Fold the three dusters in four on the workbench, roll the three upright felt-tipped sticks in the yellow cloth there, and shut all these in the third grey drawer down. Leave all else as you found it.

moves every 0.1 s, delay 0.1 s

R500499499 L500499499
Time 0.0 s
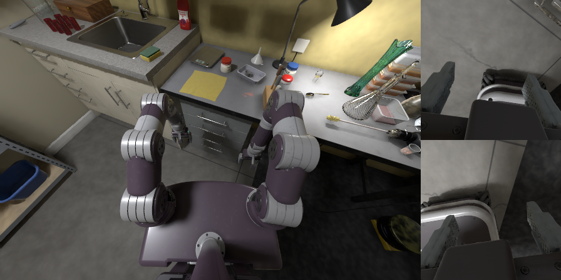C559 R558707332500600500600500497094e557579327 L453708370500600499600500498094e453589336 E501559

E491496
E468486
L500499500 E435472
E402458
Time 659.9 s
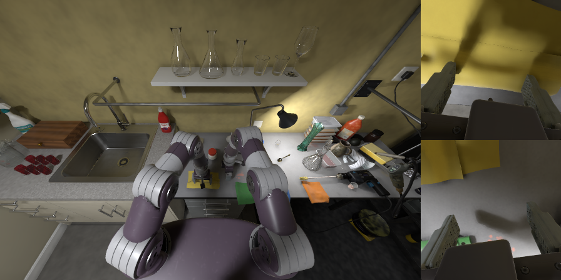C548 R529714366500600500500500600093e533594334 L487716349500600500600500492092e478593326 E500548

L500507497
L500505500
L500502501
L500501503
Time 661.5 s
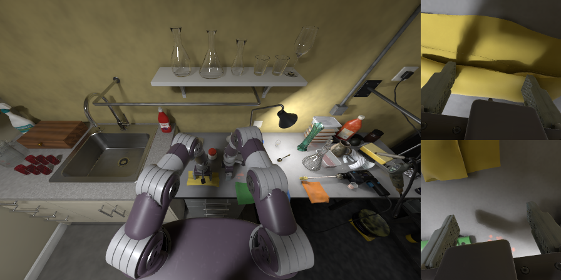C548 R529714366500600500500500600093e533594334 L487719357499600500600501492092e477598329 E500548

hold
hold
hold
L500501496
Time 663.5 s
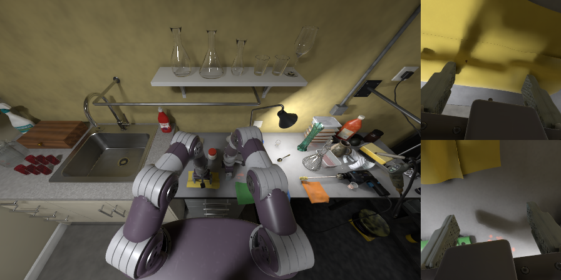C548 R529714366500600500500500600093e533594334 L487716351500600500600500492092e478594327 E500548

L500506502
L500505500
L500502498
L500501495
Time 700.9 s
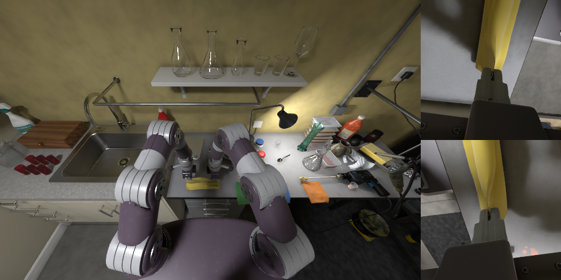C548 R507703348500600492500508600002e518583325 L468701348500600492500492400002e463580326 E500548

R501501489 L500501488499500500500
R501501488498500500500 L501502488499500500500
R501501488 L501502488498500500500
R501502489498500500500 L500503488
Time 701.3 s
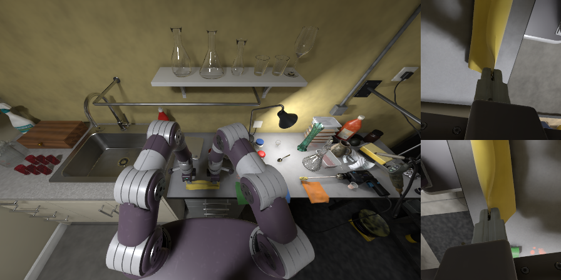C548 R507704344500600491500509600002e517582324 L468702343500600491500491400002e464579325 E500548

R500503490 L500503489498500500500
R500504490499500500500 L501504489
R500505490498500500500 L501506489499500500500
R501506490 L500507490498500500500
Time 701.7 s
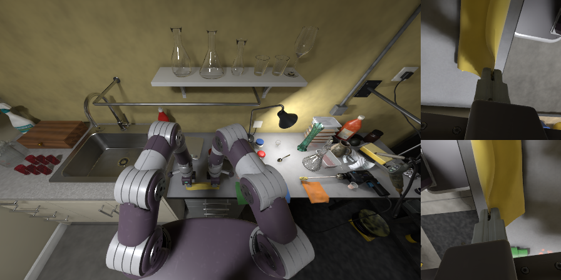C548 R507706339500599488500512599002e516583324 L468704338500599488501488401002e464580325 E500548

R501507491498500500500 L500507490
R500508491498500500500 L500508491498500500500
R500507492498500500500 L501508491498500500500
R500506493 L501507493498500500500
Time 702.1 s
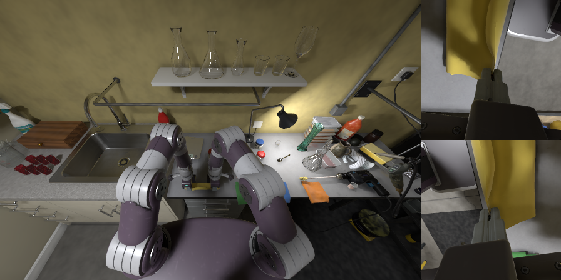C548 R507709336500599485500515599002e515586324 L468708335500599485501485401002e465583326 E500548

R501506494498500500500 L500506494
R501505495 L500505495499500500500
R500503496 L500504496
R500502497
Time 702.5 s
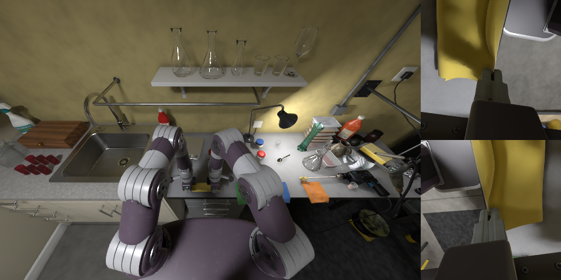C548 R507712334500599483500517599002e515588325 L468711332500599483500483401002e465586327 E500548

hold
hold
hold
R501503498 L501505497
R501507497 L501510496
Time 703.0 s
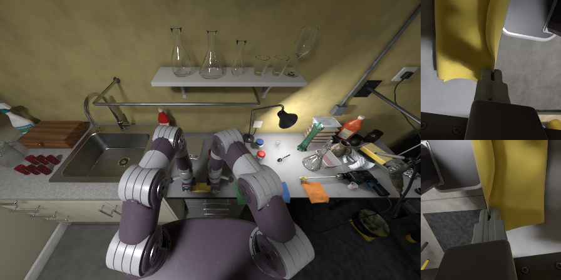C548 R507712333500599483500517599002e514589325 L468711332500599483501483401002e465587327 E500548

R500510497 L500512496
R500511497 L500512497
R500511498 L500511498
R500510499 L501510500
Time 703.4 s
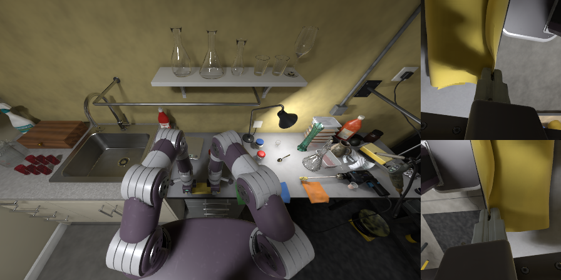C548 R507717332500599483500517599002e514593325 L468717331500598483501483402002e465592329 E500548

R500509501 L500509501
R501508501 L500507501
R500504501 L500504501
R500502500 L501501500
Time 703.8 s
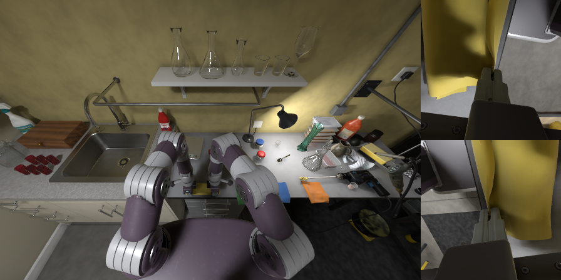C548 R507721333500599483500517599002e513597326 L468721331500598483501483402002e466596330 E500548

hold
L500500499
hold
hold
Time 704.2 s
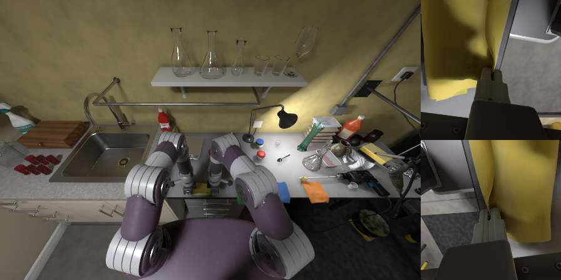C548 R507722333500599483500517599002e513598327 L468722332500599483501483401002e466596330 E500548

R501498499500500500514 L501498499500500500514
hold
R500498499 L500498499
hold
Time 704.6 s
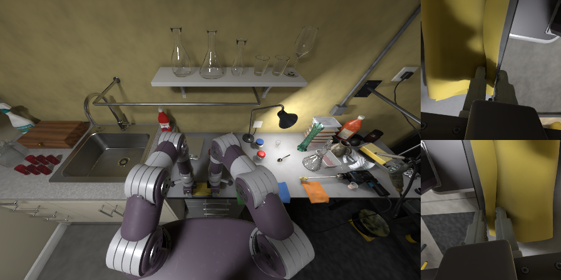C548 R507722333500599483500517599016e513597327 L468722332500599483500483401016e466596330 E500548

R500499496 L500499496
R501499493 L500499493
R501499491 L501499491
R500499489 L501499490499500500500
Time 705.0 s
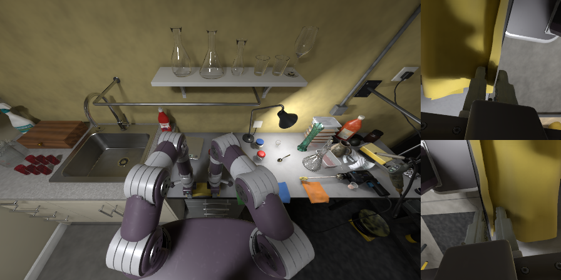C548 R507721331500599483500517599016e513597326 L468721330500599483501483401016e466596329 E500548

R500499489 L500499489498500500500
R501499489 L500499489
R501499489 L500499489498500500500
R500498490 L500498490
